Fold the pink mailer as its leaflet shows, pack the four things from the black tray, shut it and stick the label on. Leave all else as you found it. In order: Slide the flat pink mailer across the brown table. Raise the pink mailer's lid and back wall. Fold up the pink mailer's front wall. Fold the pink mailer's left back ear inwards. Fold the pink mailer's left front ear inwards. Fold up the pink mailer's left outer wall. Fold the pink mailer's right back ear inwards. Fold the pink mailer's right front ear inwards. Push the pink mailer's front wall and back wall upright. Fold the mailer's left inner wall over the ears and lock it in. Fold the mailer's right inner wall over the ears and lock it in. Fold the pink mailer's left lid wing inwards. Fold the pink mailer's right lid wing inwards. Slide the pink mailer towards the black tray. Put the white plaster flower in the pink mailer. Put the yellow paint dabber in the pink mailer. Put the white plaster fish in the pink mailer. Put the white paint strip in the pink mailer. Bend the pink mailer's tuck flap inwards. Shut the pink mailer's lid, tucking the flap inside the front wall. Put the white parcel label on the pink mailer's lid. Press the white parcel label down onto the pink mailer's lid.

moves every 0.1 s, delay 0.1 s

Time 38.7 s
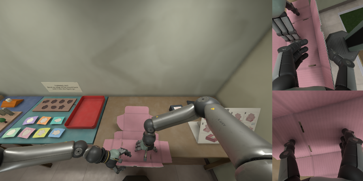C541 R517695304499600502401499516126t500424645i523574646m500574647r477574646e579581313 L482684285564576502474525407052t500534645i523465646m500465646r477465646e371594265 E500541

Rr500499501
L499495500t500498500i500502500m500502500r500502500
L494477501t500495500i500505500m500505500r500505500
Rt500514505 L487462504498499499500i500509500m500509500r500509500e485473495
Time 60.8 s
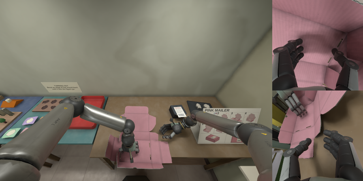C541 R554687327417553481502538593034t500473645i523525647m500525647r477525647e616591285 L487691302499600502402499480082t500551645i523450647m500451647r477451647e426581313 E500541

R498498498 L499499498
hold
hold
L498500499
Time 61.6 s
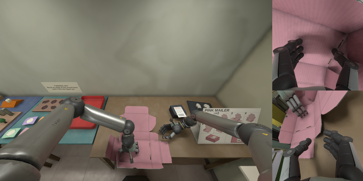C541 R553687327418553481502537593034t500473645i523525647m500525647r477525647e617591285 L487693302499600502402499481082t500551645i523451647m500451647r477451647e426582313 E500541

L499509498
L498511498i500499500
L498511498m500498500
hold
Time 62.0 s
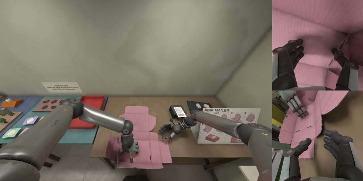C541 R554687327418553481502537593034t500473645i523525647m500525647r477525647e617591285 L488694303501600502402501481081t500550645i523452646m500452646r477451647e425583313 E500541

Li500498501
L497510498i500497501m500497500
Lm500496501
L497510498500500501500i500496502
L497511498500500500500t500501501m500496501
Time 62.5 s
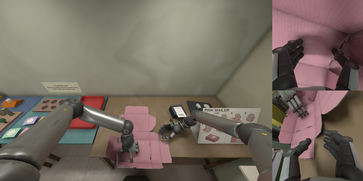C541 R553687328418553481502537593034t500473645i523525647m500525647r477525647e616591285 L487694303501600502402501481081t500551645i523452646m500452646r477451646e425583313 E500541

Lm500496501
Li500496501m500496500
Li500495501m500496500
hold
R496499500
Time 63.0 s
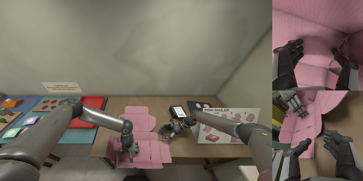C541 R553687328418553481502537593034t500473645i523525647m500525647r477525647e616591286 L487694303501600502402502481082t500551645i523452647m500451647r477450646e424583313 E500541

R483501501498501500500e495502504 Li500494501m500496500
R469503500
R469501492 Lt500502501
R477499482501500499500 Li500493501m500499500
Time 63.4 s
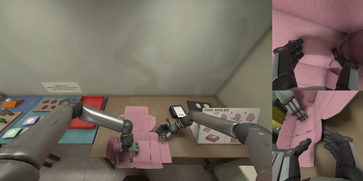C541 R543688326417553480503539592034t500473645i523525647m500525647r477525647e615593285 L487694302501600501402502481085t500551645i523452647m500448647r477450646e424583313 E500541

R488496471504500499500
R492495464507500500500 Lm500501500
R488501458510499500500i500497500 Li500492500m500502500
R482506457513499499500i500496501 Lt500501500i500491500m500503500
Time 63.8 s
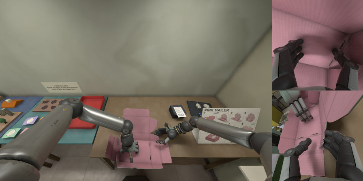C541 R540686316417554486504531595035t500473645i523528646m500526647r477525647e622592277 L487694302501600501402501481086t500551645i523453647m500448647r477450646e424583313 E500541

R474501473515500499500e511500480 Li500490500
R468499483512500499500i500496500 L497511498
R465496495507503500500i500495500 Li500490501m500503500
R465494505503508500500i500497500 Li500490501
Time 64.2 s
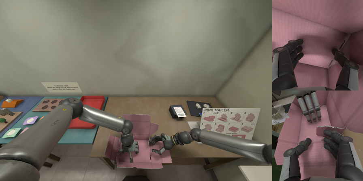C541 R529687306418557497505513599034t500473645i523524647m500525647r477525647e628592268 L487694303501600501402501481085t500551645i523452646m500448646r477450646e424583313 E500541

R466492512500511500500 Lm500504500
R468493513498512500500 Li500489500
R475498513499512500500i500501500
R481503511501511500500i500502500 Lm500500501
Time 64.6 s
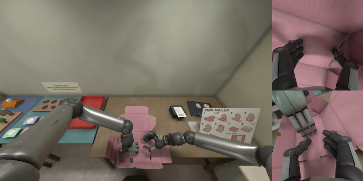C541 R515684311418557510521513597034t500473645i523522647m500525647r477525647e625598267 L487694303501600501402501481082t500550645i523452646m500451646r477450646e424583313 E500541

R488505509502509499500
R492504506502506500500 Lt500503500i500489500
R498502502501501500500i500501500e499500503 Li500490500m500499500
R504499498500497500500 Li500494500
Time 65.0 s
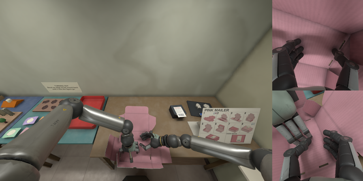C541 R510686314420557520531511594034t500473645i523524647m500525647r477524647e622602267 L488694303501600502402502481082t500551645i523444647m500452646r477450647e425583313 E500541

R511495492498492500500r500501500 Lt500502501i500497500
R518494486497488500500 Li500499500
R526498486498487500500 Li500500501
R531503488499487501500r500501500 Lt500498500m500500501r500502500
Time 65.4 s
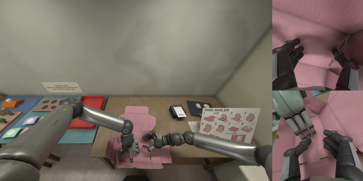C541 R516684310418557508519513597034t500473645i523525647m500525647r477525646e624598268 L488694303501600502402501481082t500551645i523444647m500452646r477450646e425583313 E500541

R533504489499488501500 Lt500493500i500503500m500502500r500504500
R535504491500491500500 Lt500488500i500506500m500504500r500506500
R536503492
R537502489502499499500 Lt500490501i500506501m500504501r500504501
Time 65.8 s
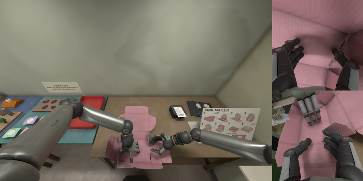C541 R532686305418557495504514599034t500473645i523525647m500525647r477525646e628592267 L488694303501600502402501481082t500551644i523445646m500452646r477452646e425583313 E500541

R536503479505503499500e517484477 Lt500492501i500504501m500502501r500503501
R533506469509506499500e519482468 Lt500494501m500501501r500502501
R526507463511507499500e517483465 Lt500495501i500503501r500501501
R518507460512507499500 Lt500497500i500502500m500500501r500501500
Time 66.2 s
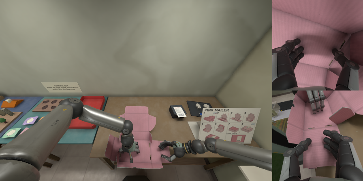C541 R547688296419558506510504599034t500473645i523525647m500525647r477525646e635585256 L487694303501600502402502481082t500551645i523445646m500452646r477452647e424583313 E500541

R506505463512507499500
R496504467510508498500
R483502480507508499500 Lt500498501r500500501
R474500493504508499500
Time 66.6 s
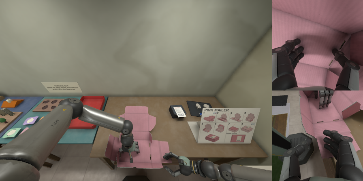C541 R548690281422557526522487597034t500473645i523525647m500525647r477525646e639583244 L487694303501600502402502481082t500551644i523445646m500452646r477452646e424583313 E500541

R478497510502509499500 Lm500499500
R486495523502510499500 Li500501501
R489494529504512499500
R487494529505513499500t500501500 L497511498500500500500
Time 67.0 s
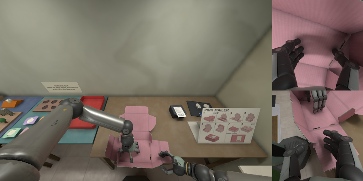C541 R541689289428557540536483591034t500473645i523525647m500525647r477525646e637588244 L487694303501600502402502481082t500551644i523446646m500452646r477452647e424583313 E500541

R478496522504510498500 Lt500497501m500500501
R468498514503504498500e488521510 Lr500501500
R464500508499494500500e489516518 Lt500496501i500502501
R464502504495484502500 Lt500495501m500501501
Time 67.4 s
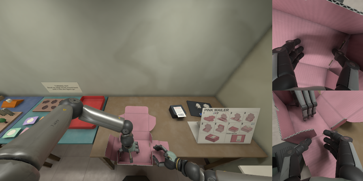C541 R531688296432556547543478588033t500474645i523525647m500525647r477525646e634594246 L487694303501600503402502481082t500551644i523446646m500452646r477452647e424583313 E500541

R467504501493478502500 Lm500502500r500502500
R471504499493475502500 Li500503500
R477504495497477500500
R482504492501480499500t500499500 Lm500501500
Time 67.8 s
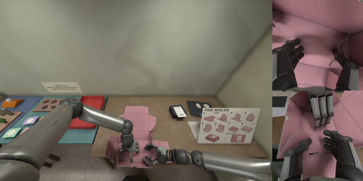C541 R517689295419556518512487598033t500474645i523525647m500525647r477525646e629598257 L487694303501600502402502481082t500551645i523446646m500452646r477452646e424583313 E500541

R487504492502485500500 Lt500496501i500502501r500501501
R492502495501491500500 Lt500497501i500501501m500500501
R500500499500501500500 Lr500500501
R507498503498510500500 Lt500498500
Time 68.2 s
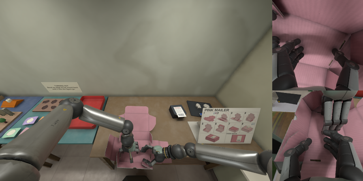C541 R513690292418556504495485599033t500474645i523525647m500525647r477525646e625600264 L487694303501600502402502481082t500551645i523446646m500452646r477452647e425583313 E500541

R516496506498518500500t500499500
R522494508500523499500e515490477 Lt500497500r500501500
R527493505504526498500 Lt500496501i500502500m500501500
R531494502508525498500t500499500
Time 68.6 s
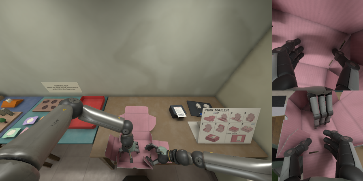C541 R523688296424557531527485595033t500474645i523525647m500525647r477525646e631596253 L487694303502600502402502481082t500551644i523446646m500452646r477452647e424583313 E500541

R535496500507517499500
R537498500503507500500 Lt500497501
R538499501499500501500 Li500501501m500500501
R535500501496495501500 Lt500498501
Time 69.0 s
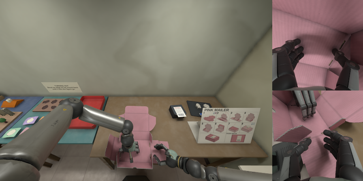C541 R539687297430556544540480589034t500473645i523525647m500525647r477525646e636589246 L487694303501600502402502481082t500551644i523446646m500452646r477452646e424583313 E500541

R521500501 Lr500500501
hold
hold
hold
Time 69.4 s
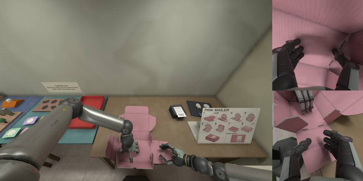C541 R545687297428557540537483591034t500473645i523525647m500525647r477525646e638585245 L487694303501600502402502481082t500551644i523446646m500452646r477452647e424583313 E500541

Lt500496501i500502500m500501500r500501500
Lt500495501r500502500
R499500501
R498500501
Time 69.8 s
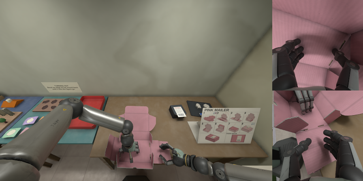C541 R545687297428557540537483591034t500473645i523525647m500525647r477525646e638586246 L487694303501600502402502481082t500551644i523446646m500452646r477452646e424583313 E500541

Lt500496501r500501500
Lt500497501i500501501m500500501
Lr500500501
Ri500501500m500501500 Lt500498501
Rt500489502i500512502m500512502r500511502
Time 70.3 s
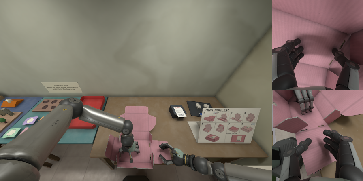C541 R545687297428557540537483591034t500473645i523525647m500525647r477525646e638586246 L487694303501600502402502481082t500551644i523446646m500452646r477451647e424583313 E500541

Rt500462501i500537501m500537501r500532501
Rt500440490i500552495m500561491r500553495
Rt500440482i500560482m500557485r500562483
Rt500455478i500543481m500536484r500545481
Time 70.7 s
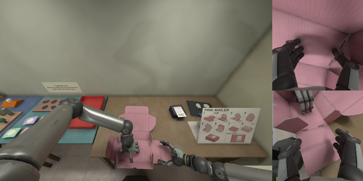C541 R545687297428557540537483591121t500432645i523567647m500571646r477566647e638586246 L487694303501600502402502481082t500551645i523446646m500452646r477452647e424583313 E500541

Ri500525485m500522486r500525484
Rt500490492i500511492r500510492
Rt500492494
hold
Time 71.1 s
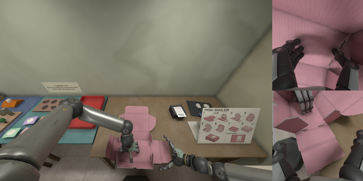C541 R545687297428557540537483591126t500403630i523601629m500601630r477601630e638586246 L487694303501600502402502481082t500551645i523446646m500452646r477452647e424583313 E500541

R499500502500498501500t500496496 Lt500496501i500502501m500501501r500501500
R500502511498492504500 Lt500495501
R500504521497487506500 Lm500501500
R501505525497485507500 Lt500494500i500503500m500502500r500502500
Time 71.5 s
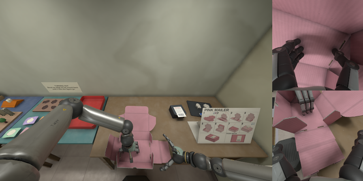C541 R545688300423554533530485594126t500398625i523602629m500602629r477602629e637586248 L487694303501600502402502481082t500551645i523445647m500452647r477452647e424583314 E500541

R500504525496484507500
R500504524496484507500e484511533
R500504524497485507500 Lt500495501
R499504524497485506500 Lt500496501i500502501m500501501r500501500
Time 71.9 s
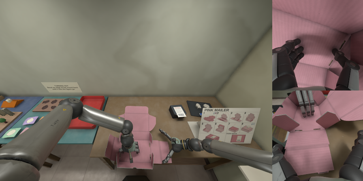C541 R545690310412546511508492599126t500398625i523602629m500602629r477602629e632591259 L487694303501600502402502481082t500551644i523446646m500452646r477452646e424583313 E500541

R495504522497486506500 Lt500497501i500501501m500500501
R486503518497488505500 Lr500500501
R476502510498491503500 Lt500498501
R468501502499494501500
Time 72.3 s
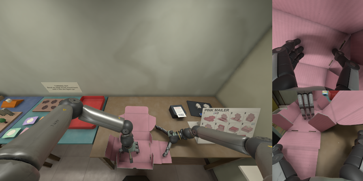C541 R541692318408538491489497599126t500398625i523602629m500602629r477602629e620597275 L487694302502600502402502481082t500551644i523446646m500452646r477452647e424583313 E500541

R466501494500496500500
R471501487501497500500 Lt500496501i500502500m500501500r500501500
R479501482502498500500
R488502477502499500500 Lt500495501
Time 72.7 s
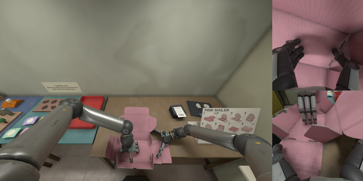C541 R528693315408537486483496599126t500398625i523603628m500602629r477602629e615600279 L487694303501600502402502481082t500551644i523446646m500452646r477452647e424583313 E500541

R494502474502500500500
R496502474503501500500i500499501e511498487 Lt500497501
R496502477503502500500 Li500501501m500500501
R493502484502506500500 Lt500498501r500500501
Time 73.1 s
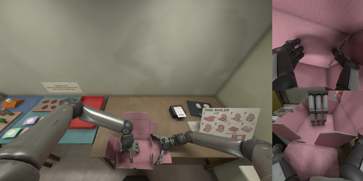C541 R525693304408537489485492599126t500398625i523604627m500602629r477602629e619601272 L487694303501600502402502481082t500551644i523446646m500452646r477452646e424583313 E500541

R490502490501510500500i500498502
R488501494501512500500i500497502
R488501497500512500500i500496503
R491501498500508500500 Lt500496501i500502500m500501500r500501500
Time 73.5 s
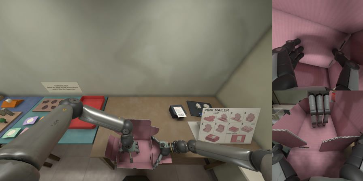C541 R521694302407537505502490600126t500398625i523602628m500602629r477602629e622603264 L487694303501600502402502481082t500551644i523446646m500452646r477452647e424583313 E500541

hold
hold
R497501500499499499500
Lt500497501i500501501m500500501
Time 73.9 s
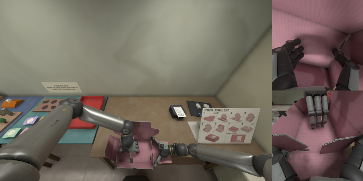C541 R521694302407537508505490599126t500398625i523602629m500602629r477602629e622604262 L487694303501600502402502481082t500551644i523446646m500452646r477452646e424583313 E500541

R497500499 Lr500500501
Lt500498500
Rm500498501r500498502 Lm500499500r500499500
R496498500497499500500m500494504r500493504
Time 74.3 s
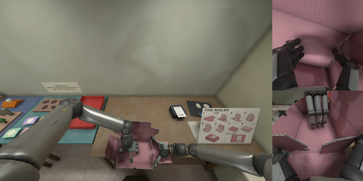C541 R521694302408537508504490599126t500398625i523602629m500602629r477602629e623603262 L487694303501600502402502481082t500551644i523446646m500452646r477452647e424583313 E500541

R496495500494500500500i500500501m500490505r500490506
R496494500494500500500m500494504r500494504 Lt500498501
R496495500495500500500t500504504i500495504m500502499r500503499
R497496501t500503503i500492506 Li500501500
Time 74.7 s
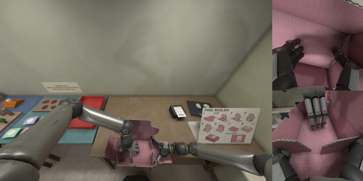C541 R521692301407537506505496600126t500398625i523605627m500594634r477594634e623603263 L487694303502600502402502481082t500551644i523446646m500452646r477452646e424583313 E500541

R498497501t500504504i500492506m500502499r500502499 Lt500499501
R499497501499500500500i500495503
R499498502i500497502
R499498502t500503502m500499501r500499501 Li500500501
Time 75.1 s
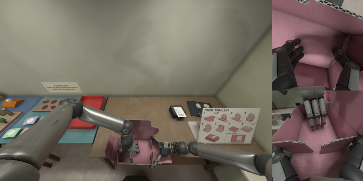C541 R521692302407537506506498600126t500400628i523598631m500597632r477597633e623602263 L487694303501600502402502481082t500551644i523446646m500452646r477452646e424583313 E500541

R500498502500501499500i500498501m500498501r500498500
R501499501
R501499501i500498501
Rt500502502i500498502m500499501r500499501
